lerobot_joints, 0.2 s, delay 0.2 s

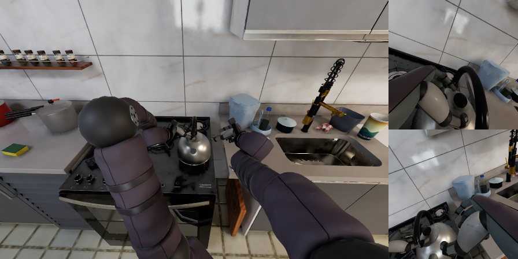R joints -78 44 -30 103 -41 -13 112, 479 387 238, -13 80 -59, 99 15 -1, 35, tips 15 6 140, 15 78 141, 7 35 80, -9 32 70, -22 32 63. L joints 100 0 42 114 91 35 -56, 468 547 156, 75 -40 -53, -47 -88 0, 37, tips 17 -2 140, 17 -73 140, 7 -36 69, -9 -34 60, -23 -34 55. Torso joints 540. Camera 31 66 678, 55 58 -61, 73 -69 0
{"right_j1.pos": -77.7, "right_j2.pos": 44.2, "right_j3.pos": -30.2, "right_j4.pos": 103.5, "right_j5.pos": -40.9, "right_j6.pos": -12.8, "right_j7.pos": 112.0, "right_grip.pos": 31, "right_thumb_x.pos": 15.0, "right_thumb_y.pos": 6.2, "right_thumb_z.pos": 139.9, "right_index_x.pos": 14.7, "right_index_y.pos": 77.7, "right_index_z.pos": 141.1, "right_middle_x.pos": 6.8, "right_middle_y.pos": 35.3, "right_middle_z.pos": 79.8, "right_ring_x.pos": -8.9, "right_ring_y.pos": 32.4, "right_ring_z.pos": 69.9, "right_little_x.pos": -22.3, "right_little_y.pos": 31.7, "right_little_z.pos": 62.7, "left_j1.pos": 100.4, "left_j2.pos": 0.4, "left_j3.pos": 41.5, "left_j4.pos": 113.6, "left_j5.pos": 90.9, "left_j6.pos": 35.0, "left_j7.pos": -56.1, "left_grip.pos": 33, "left_thumb_x.pos": 17.3, "left_thumb_y.pos": -2.3, "left_thumb_z.pos": 139.7, "left_index_x.pos": 17.1, "left_index_y.pos": -73.2, "left_index_z.pos": 140.3, "left_middle_x.pos": 6.7, "left_middle_y.pos": -36.0, "left_middle_z.pos": 69.1, "left_ring_x.pos": -8.9, "left_ring_y.pos": -34.2, "left_ring_z.pos": 60.3, "left_little_x.pos": -23.0, "left_little_y.pos": -33.9, "left_little_z.pos": 54.6, "t1.pos": 539.6}

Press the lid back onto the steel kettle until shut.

{"right_j1.pos": -77.8, "right_j2.pos": 44.3, "right_j3.pos": -30.3, "right_j4.pos": 103.5, "right_j5.pos": -40.8, "right_j6.pos": -12.9, "right_j7.pos": 112.0, "right_grip.pos": 31, "right_thumb_x.pos": 14.5, "right_thumb_y.pos": 6.0, "right_thumb_z.pos": 139.9, "right_index_x.pos": 14.7, "right_index_y.pos": 77.8, "right_index_z.pos": 141.0, "right_middle_x.pos": 6.8, "right_middle_y.pos": 35.4, "right_middle_z.pos": 79.3, "right_ring_x.pos": -9.0, "right_ring_y.pos": 32.4, "right_ring_z.pos": 69.6, "right_little_x.pos": -22.3, "right_little_y.pos": 31.3, "right_little_z.pos": 62.4, "left_j1.pos": 104.4, "left_j2.pos": -6.8, "left_j3.pos": 34.9, "left_j4.pos": 110.7, "left_j5.pos": 82.1, "left_j6.pos": 47.0, "left_j7.pos": -44.2, "left_grip.pos": 40, "left_thumb_x.pos": 15.0, "left_thumb_y.pos": 0.5, "left_thumb_z.pos": 139.3, "left_index_x.pos": 15.3, "left_index_y.pos": -84.3, "left_index_z.pos": 140.4, "left_middle_x.pos": 6.7, "left_middle_y.pos": -35.3, "left_middle_z.pos": 79.4, "left_ring_x.pos": -8.9, "left_ring_y.pos": -32.1, "left_ring_z.pos": 69.7, "left_little_x.pos": -22.0, "left_little_y.pos": -31.9, "left_little_z.pos": 61.6, "t1.pos": 540.0}
